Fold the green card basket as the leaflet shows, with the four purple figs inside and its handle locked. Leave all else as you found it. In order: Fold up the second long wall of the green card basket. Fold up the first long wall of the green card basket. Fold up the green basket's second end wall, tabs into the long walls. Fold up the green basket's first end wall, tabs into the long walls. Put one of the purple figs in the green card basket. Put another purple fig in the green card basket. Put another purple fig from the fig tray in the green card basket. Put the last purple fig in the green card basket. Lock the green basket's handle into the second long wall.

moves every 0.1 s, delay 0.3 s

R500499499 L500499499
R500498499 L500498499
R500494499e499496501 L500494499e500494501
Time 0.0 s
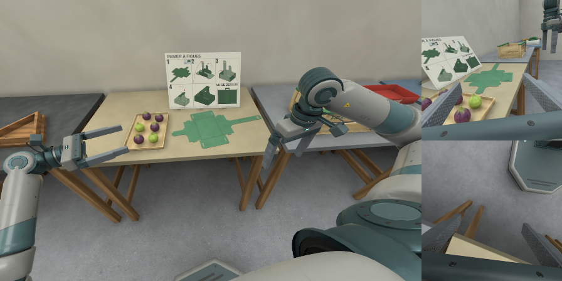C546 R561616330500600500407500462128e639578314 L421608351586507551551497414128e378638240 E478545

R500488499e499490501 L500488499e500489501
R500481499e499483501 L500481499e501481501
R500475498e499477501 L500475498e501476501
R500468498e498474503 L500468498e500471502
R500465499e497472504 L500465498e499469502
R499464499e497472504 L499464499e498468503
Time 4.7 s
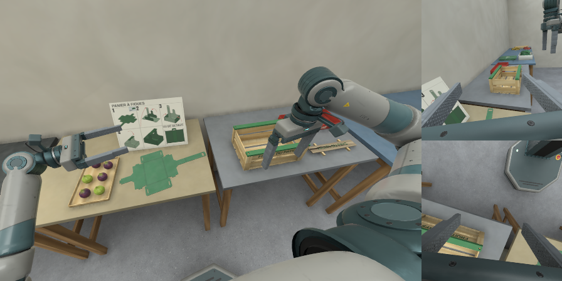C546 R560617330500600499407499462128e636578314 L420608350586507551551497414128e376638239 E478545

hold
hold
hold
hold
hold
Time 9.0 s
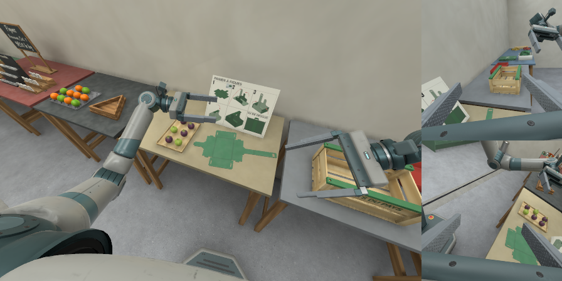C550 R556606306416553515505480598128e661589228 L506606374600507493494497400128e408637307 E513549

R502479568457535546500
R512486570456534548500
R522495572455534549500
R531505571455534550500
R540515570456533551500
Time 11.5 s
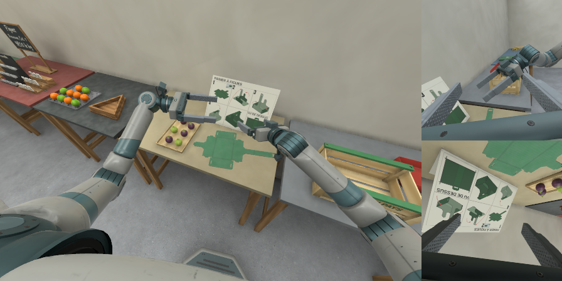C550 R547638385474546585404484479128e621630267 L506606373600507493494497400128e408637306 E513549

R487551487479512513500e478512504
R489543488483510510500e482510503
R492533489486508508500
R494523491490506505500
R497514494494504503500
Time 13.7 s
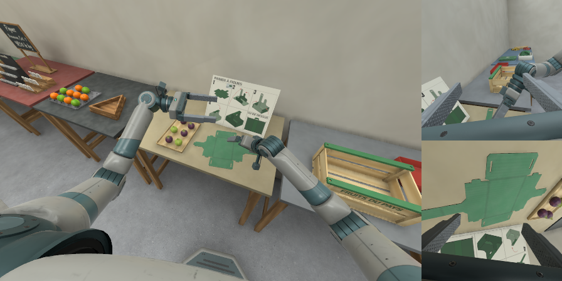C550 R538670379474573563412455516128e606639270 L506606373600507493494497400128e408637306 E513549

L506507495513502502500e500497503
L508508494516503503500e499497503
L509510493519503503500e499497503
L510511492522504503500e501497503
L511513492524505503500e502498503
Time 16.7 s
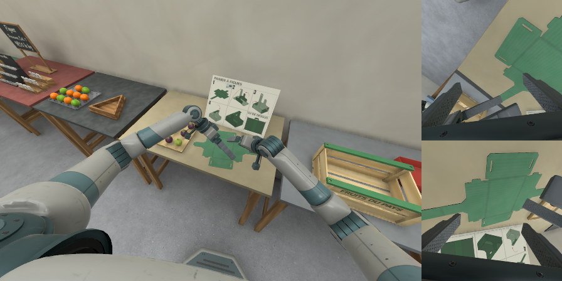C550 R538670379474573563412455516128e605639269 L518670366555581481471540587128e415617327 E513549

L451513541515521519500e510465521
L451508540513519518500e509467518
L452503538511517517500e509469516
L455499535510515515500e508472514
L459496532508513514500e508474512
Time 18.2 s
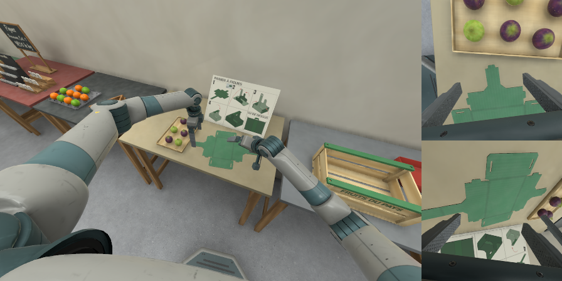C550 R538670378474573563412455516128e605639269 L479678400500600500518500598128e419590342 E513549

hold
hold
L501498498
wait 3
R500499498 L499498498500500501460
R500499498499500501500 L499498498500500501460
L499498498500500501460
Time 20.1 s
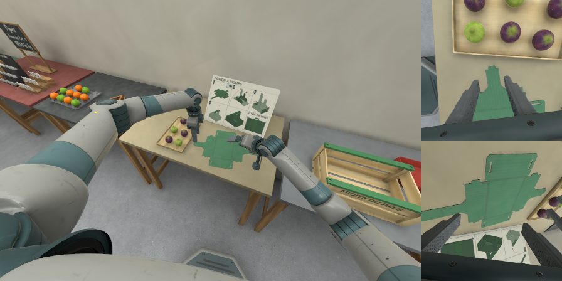C550 R538670378474573563413454517128e606638269 L479678400500600500518500598052e419590342 E513549

R489530501 L491534501
R492529501 L492533501
R494525500 L493529500
R497520499 L496522500
R498515499 L498517499
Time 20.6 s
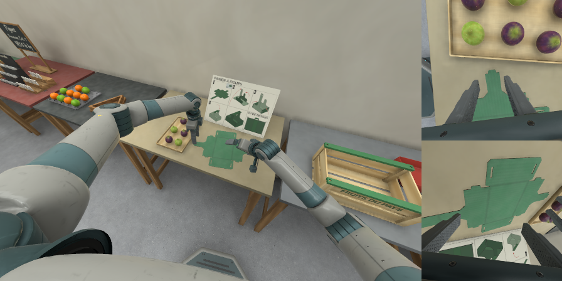C550 R535677379474573563412455516128e602641268 L477685400500600500518500598052e421594341 E513549

L500510499
R500504499
hold
hold
L500501499500500500497
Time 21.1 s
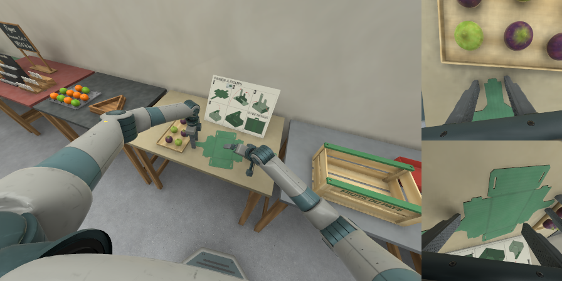C550 R534685379474573563412455516128e599643267 L475695401500600500518500598052e423599339 E513549

hold
L500501499500500500497
hold
L500501499500500500497
hold
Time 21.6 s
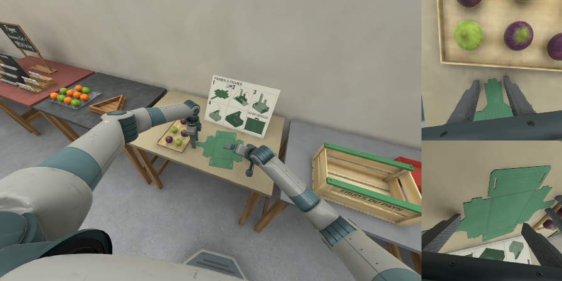C550 R534685379474573564412455516128e599644267 L475695401500600500518500598049e423599340 E513549

L500501498500500500497
hold
L500501498500500500497
hold
L500501498500500500497
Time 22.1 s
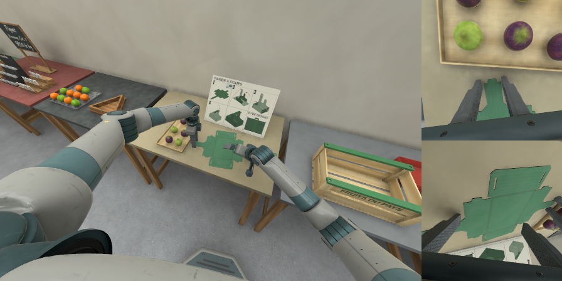C550 R534685379474573564412455516128e599644267 L475695401500600500518500598041e423599340 E513549

hold
L500501498500500500497
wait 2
R501499499 L500498499500500498500e500497501
R501498499 L500493499499500495500
L500482498498500490500
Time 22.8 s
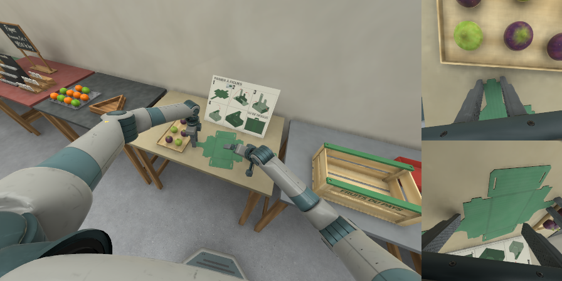C550 R534685379474573563412455516128e599644267 L475695401500600500518500598035e423599339 E513549

R500498499 L501470498497500485500
R498498499 L501459499497500481500
R494498500 L502454499497500480500
R490498501 L502457499497500483500
R488499501 L502463499497500487500
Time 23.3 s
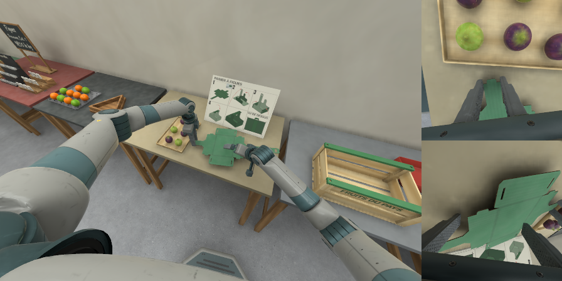C550 R534685379474573563412455516128e599643266 L475690400510599498518500598035e418597339 E513549

R491499501 L502475499498500491500
hold
L501494498
hold
hold
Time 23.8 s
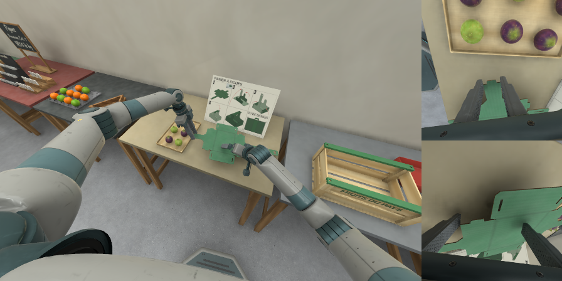C550 R530685380474573563412455516128e597644268 L476676401529595494518500598035e407594337 E513549

hold
R500499499 L504499498500500499500
R500499499500500499500 L508499497500500497500
R498502499499500492500e493496512 L514499496499500495500
R496506500497500485500 L518499495499500494500
R495508500496500478500 L519499496499500494500
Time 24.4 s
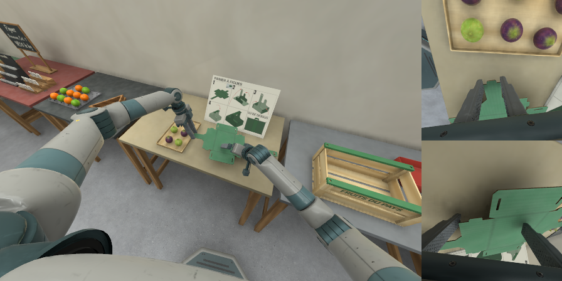C550 R530685380474573563412455516128e597644268 L477675400531595494518500598035e406594336 E513549

R492509501496500476500 L519499495499501494500
R491508501496500475500 L515499495
R494509500496500474500
R496509500495500474500 L505498497500500498500
R497509500495500474500 L505497497499500497500
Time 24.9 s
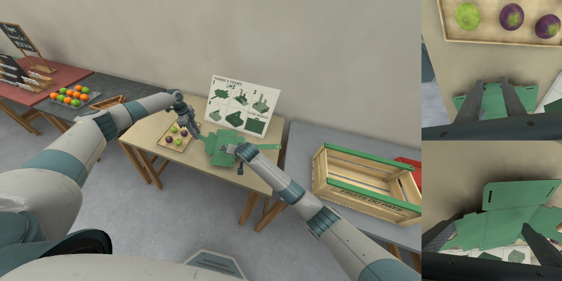C550 R529688380494580560404480518128e589642276 L482675399538592493518500598036e408596336 E513549

R497506500497500481500 L511492496499500494500
L518486495498500491500e504501502
R499502499499500495500 L528481493497500488500e505502501
L536479491497500485500e507506501
L541483490497500484500e510512499
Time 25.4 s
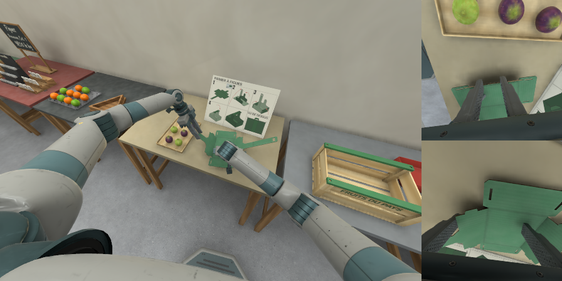C550 R528691380518581556402509519128e577639284 L485673399543590492519499598035e408597336 E513549

L540489491497500484500e513515499
L530495493
L518500495498500494500
hold
hold
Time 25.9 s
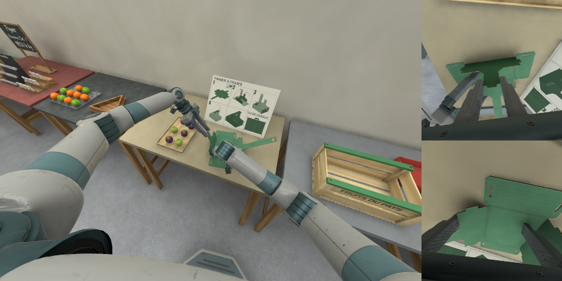C550 R528691381519581556402510519128e577639285 L497667397558581490519499598036e409598336 E513549

hold
hold
R494493499501500507500e506499500 L503505497499500498500
R489484500502501515500 L504505497499501497500
R485476501504501521500 L505506496499501497500
R483473501504500523500 L505506496
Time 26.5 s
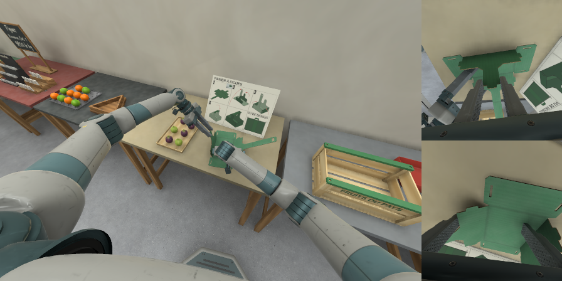C550 R528691381519581556402510519128e576639285 L500666397561579489519500598035e410600336 E513549

R483475501504500519500
R483478502503499514500 L503507496
R483483502 L503507496
R483487503501500503500 L505507496
R481492503500500500500 L506507496
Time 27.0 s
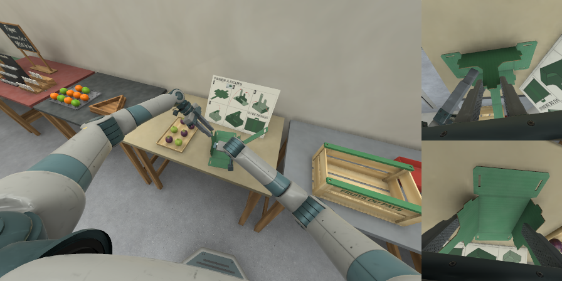C550 R522683381499581559403485520128e582640282 L501666397564576488519500598035e410601335 E513549

R481498503500500497500 L507507496
R484505502498500491500 L506507496
R490512502497500486500 L505506496
R498519505496500486500 L506506496
R506524509496500489500e483490515 L507506496
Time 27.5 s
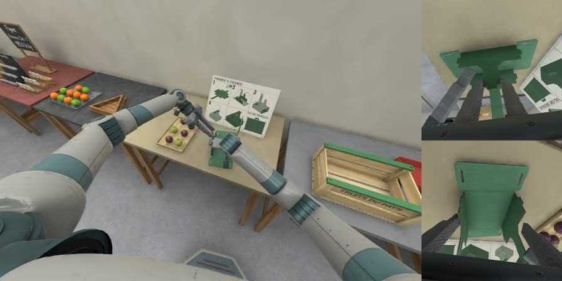C550 R516680383497580559403482519128e578640283 L503666396564576488519500598035e411601335 E513549

R512527516494500493500 L507506496
R513527521493500497500 L507507496
R511523521493500499500
R508519517494500500500
R504512510 L500506497
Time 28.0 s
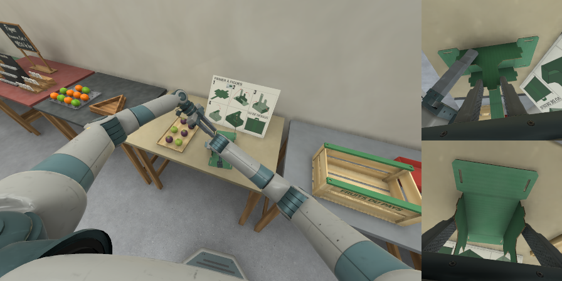C550 R516688386510583555402499520128e570637289 L505666396564576488519500598035e413602336 E513549

R503506505
hold
hold
hold
R502501500500500500497 L500506497500500502522
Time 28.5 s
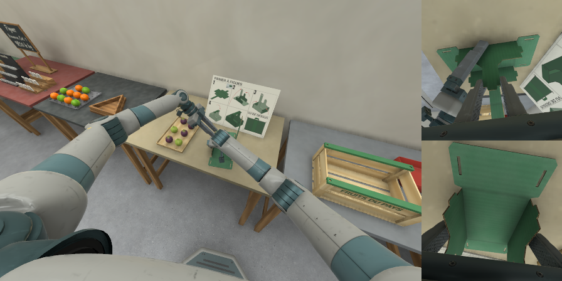C550 R518693392510586549402500519128e566633293 L506666396564576488519500598035e413602336 E513549

hold
R501501500500501499497
hold
R502501499501501499497
hold
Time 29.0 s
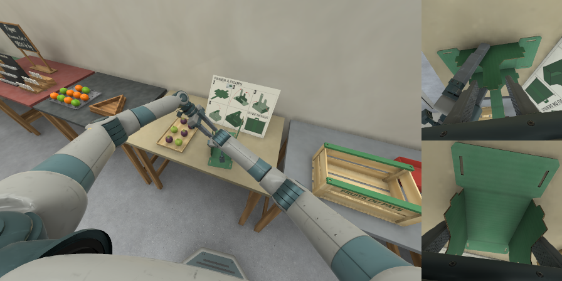C550 R518693391509587549402500519123e566633293 L506667395563576487519500598057e413602335 E513549

R502501499500500500497 L500499499
hold
R502501499500500500497
hold
R502501499500500499497
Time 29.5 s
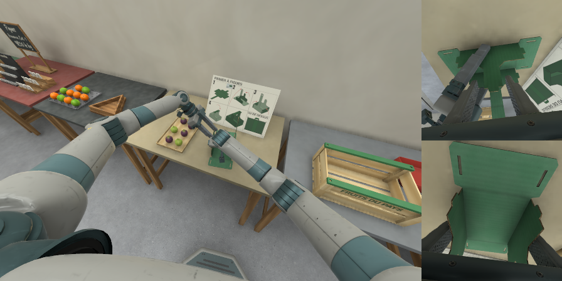C550 R518693391510586549402500519117e566633293 L506667395563577487519500598057e413602335 E513549

hold
L499497499
R502499497500498500500 L493488497500498500500
R503496495500494500500 L486478495500494500500
R504489491500488499500 L483474488500488500500
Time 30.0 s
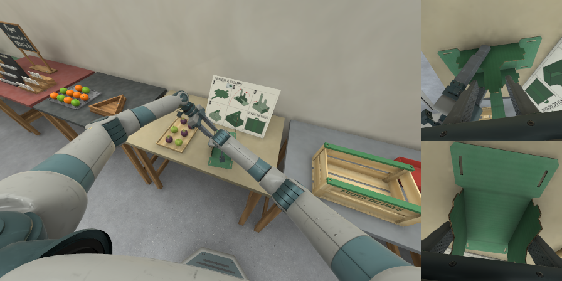C550 R518693392510587549402500519114e566633293 L506667395563577487519500598057e413602335 E513549

R505482488500483499500 L485475481500483500500
R506478486500479500500 L488481478500480499500
R507478485500477500500 L490488480500479499500e460494482
R507480485500476500500 L492499486500480498500
R507482485500475500500e540490498 L493509492500482498500
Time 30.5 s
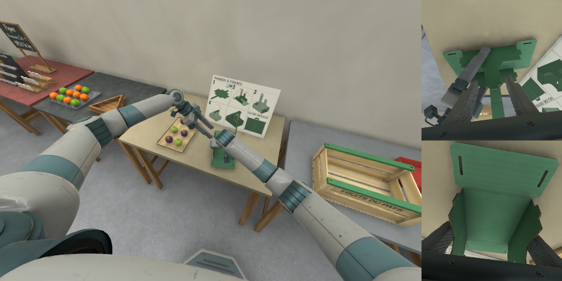C550 R519690389504586550400501507114e571633291 L501660391564577496507500600057e402600332 E513549

R507485485500475500500e539488498 L492516494500483498500
R507487485500475500500 L490520494500483498500
R506491485500476500500 L487520492500483498500
R506494484500476501500 L485520490500483498500
R506496485500476501500 L482520488500483498500
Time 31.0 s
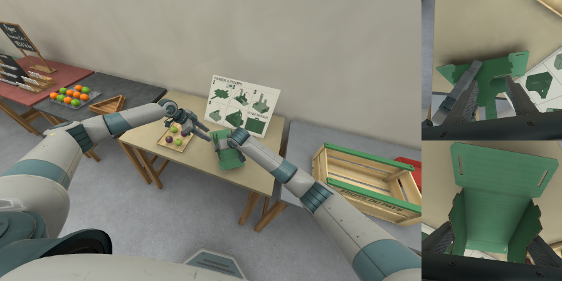C550 R522683383486586548404501471114e590630289 L497663387564576514478500598057e388600324 E513549

R507498485500475500500 L481521486501483498500
R506498486499475500500 L478522484501483498500
R506499485499475500500 L475524482501484498500
R506499486499476500500 L470529482502485498500
R506499486500477500500 L469536485502488497500
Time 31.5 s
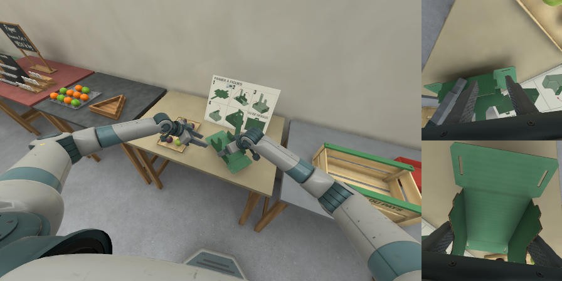C550 R524682379473586542417501444114e599627288 L490671384561574528458500591057e382603318 E513549

R505499489500482500500 L475543496
R504499492500488500500 L486545508502498498500
L500535517
R502499498500497501500 L513522521
L520509523e526505521
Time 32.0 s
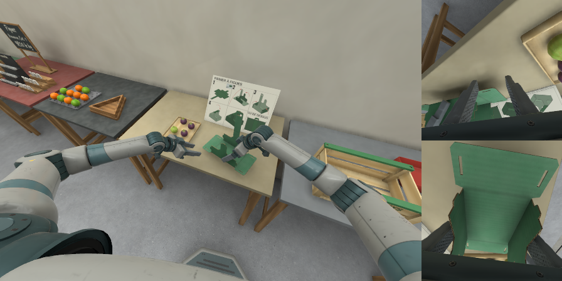C550 R526682374461587531439501421114e607622288 L479686380558571539444500583057e375611306 E513549

R501500499 L523504520e527504521
R500506498500500500500 L518501515500500500500e520502516
R500514498
R500521498 L506499501
R501525499 L505498497
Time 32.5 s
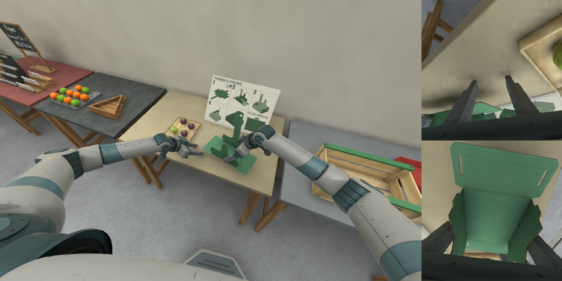C550 R526682373460587530441500419114e608622287 L485692388559571539445500583057e383614312 E513549

R501527499 L506497495
R501526499 L507495495
R500519499 L508489497
L509483499
L513479501
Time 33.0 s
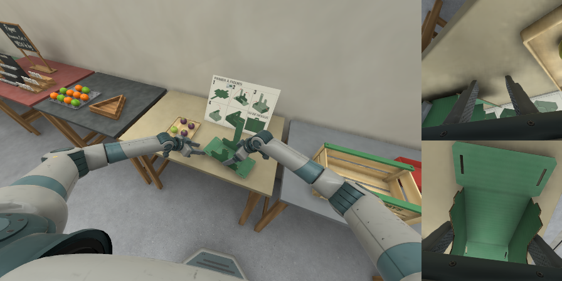C550 R526690373460587530441500420114e606624286 L487692388559571539445500583057e384614312 E513549

L519479502
L524482502
L526486503
L524491501
L520495499
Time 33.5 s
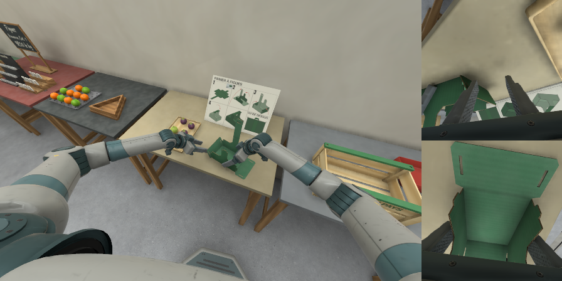C550 R526693374460587530440500420114e605626286 L492686389559571539445500583057e386614314 E513549

L515498497
L512499496
hold
L505499497
L495495498
